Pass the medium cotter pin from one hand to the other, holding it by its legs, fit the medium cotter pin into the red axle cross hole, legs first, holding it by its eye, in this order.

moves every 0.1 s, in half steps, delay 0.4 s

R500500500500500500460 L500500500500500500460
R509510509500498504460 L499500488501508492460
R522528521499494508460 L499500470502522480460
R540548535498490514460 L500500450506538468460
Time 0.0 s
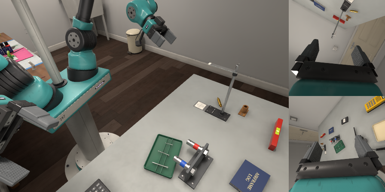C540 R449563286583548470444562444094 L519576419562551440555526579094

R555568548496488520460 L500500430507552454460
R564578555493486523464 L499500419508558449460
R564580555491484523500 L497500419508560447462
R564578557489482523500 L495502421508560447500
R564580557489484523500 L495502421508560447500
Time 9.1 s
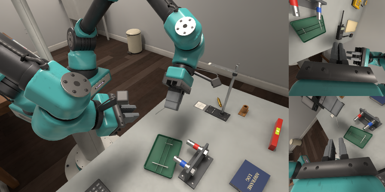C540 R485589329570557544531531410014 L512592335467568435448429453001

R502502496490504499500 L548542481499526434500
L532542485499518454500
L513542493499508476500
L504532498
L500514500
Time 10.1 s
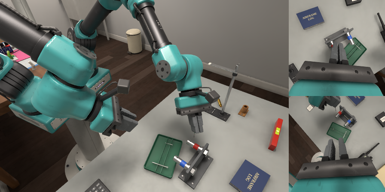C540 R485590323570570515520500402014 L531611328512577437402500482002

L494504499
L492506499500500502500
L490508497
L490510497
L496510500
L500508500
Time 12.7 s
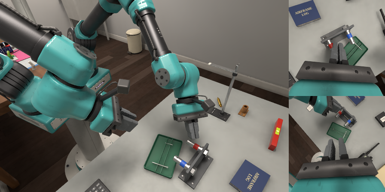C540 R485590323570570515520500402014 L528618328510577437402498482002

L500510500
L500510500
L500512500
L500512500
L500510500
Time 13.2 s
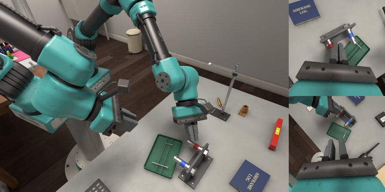C540 R485590323570570515520500402014 L528621328510577437402498482001

L500510500
L500510500
L500508500
hold
hold
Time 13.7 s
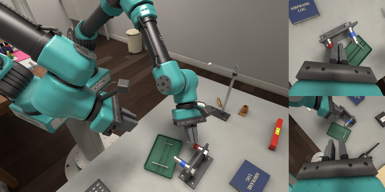C540 R485590323570570515520500402014 L528624328510577437402498482001

L500502500500500500512
hold
hold
hold
L500496500
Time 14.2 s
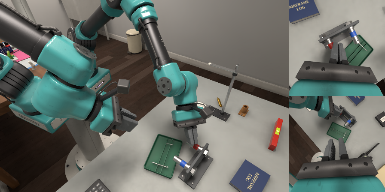C540 R485590323570570515520500402014 L528625328510577437402498482001

L498480502
L497462506
L498442518
L497428530
L494430534
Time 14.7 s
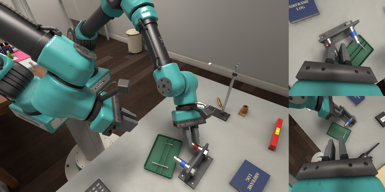C540 R485590323570570515520500402014 L528625328510577437402498482013

L495444530
L496462520
L497476512
L499488506
L500496502
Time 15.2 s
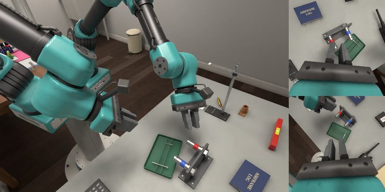C540 R485590323570570515520500402014 L527610334511577437402498482013

hold
hold
hold
hold
hold
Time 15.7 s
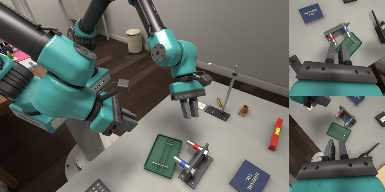C540 R485590323570570515520500402014 L527604337510577437402498482013

hold
hold
hold
hold
hold
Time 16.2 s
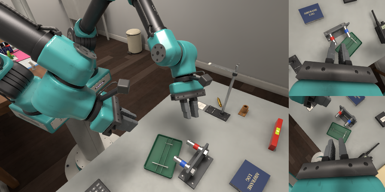C540 R485590323570570515520500402014 L527604337510577437402498482013

hold
hold
hold
hold
hold
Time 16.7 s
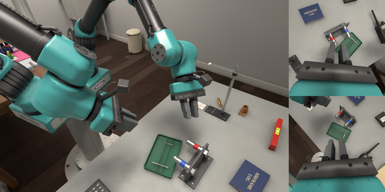C540 R485590323570570515520500402014 L527604337510577437402498482013

done
